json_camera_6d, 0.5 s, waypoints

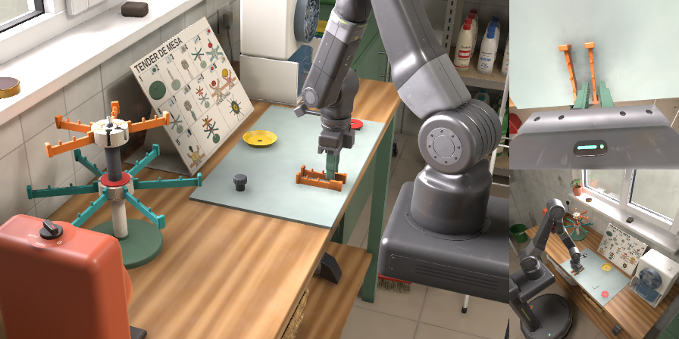R 184 6 1688, -1 87 49, 36 -46 81, 18. Base. Camera 859, 1 -87 -49
{"arm": {"position": [0.184, 0.006, 1.688], "rotation": [-0.934, -0.180, 0.310, 0.358, -0.456, 0.815], "gripper": 0.018}, "base": [0.000, 0.000, 0.000]}

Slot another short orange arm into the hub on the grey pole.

{"arm": {"position": [0.184, 0.013, 1.691], "rotation": [-0.934, -0.182, 0.309, 0.358, -0.456, 0.815], "gripper": 0.000}, "base": [0.000, 0.000, 0.000]}
